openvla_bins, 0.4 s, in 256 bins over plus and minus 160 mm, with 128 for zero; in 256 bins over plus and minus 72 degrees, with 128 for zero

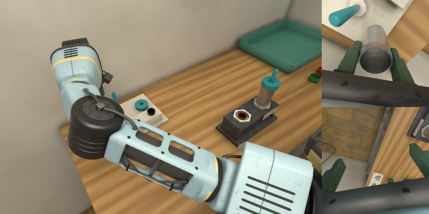R 541 -111 420, 4 70 71, -91 -28 32, 110. L -235 -18 751, 4 70 71, -59 59 -55, 47. Base. Camera 643, -4 -70 -71

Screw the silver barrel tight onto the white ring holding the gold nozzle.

128 128 128 128 128 128 255 175 135 77 127 124 125 84 128 128 128
